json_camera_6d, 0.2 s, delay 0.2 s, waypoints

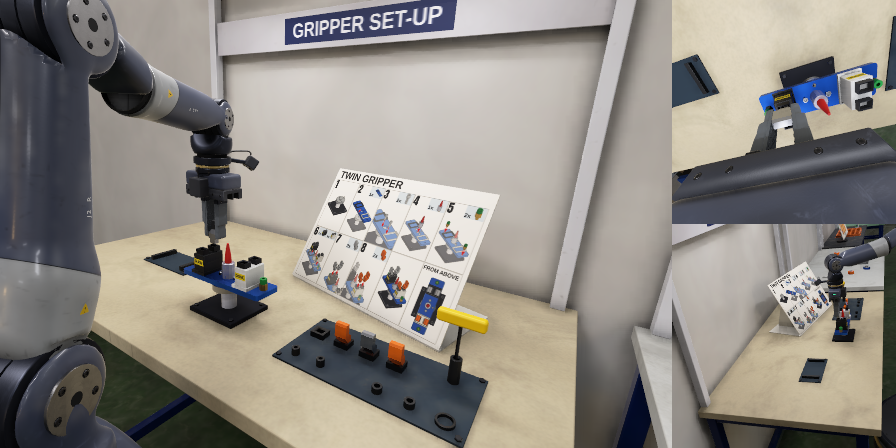R -247 15 756, -5 96 26, 84 18 -51, 22. Base. Camera 373, 5 -96 -26
{"arm": {"position": [-0.247, 0.015, 0.756], "rotation": [0.540, -0.195, 0.819, 0.840, 0.181, -0.511], "gripper": 0.022}, "base": [0.000, 0.000, 0.000]}

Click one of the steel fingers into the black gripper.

{"arm": {"position": [-0.249, 0.027, 0.760], "rotation": [0.532, -0.190, 0.825, 0.845, 0.178, -0.504], "gripper": 0.001}, "base": [0.000, 0.000, 0.000]}
